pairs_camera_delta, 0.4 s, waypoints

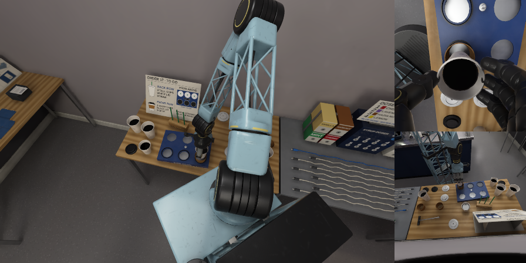R 29 103 1108, 0 51 86, 27 -83 49, 68, tips 0 -45 176, 30 40 177, 0 46 179, -30 40 177. Base. Camera 1176, 0 -54 -84

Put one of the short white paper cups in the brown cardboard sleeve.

position x=-6 y=+27 z=+44 grip=-15 thumb thumb_x=+0 thumb_y=+4 thumb_z=-1 index index_x=+0 index_y=+0 index_z=+0 middle middle_x=+0 middle_y=-5 middle_z=-1 ring ring_x=+0 ring_y=+0 ring_z=+0 | base forward=+0 left=+0 turn_left=+0.0
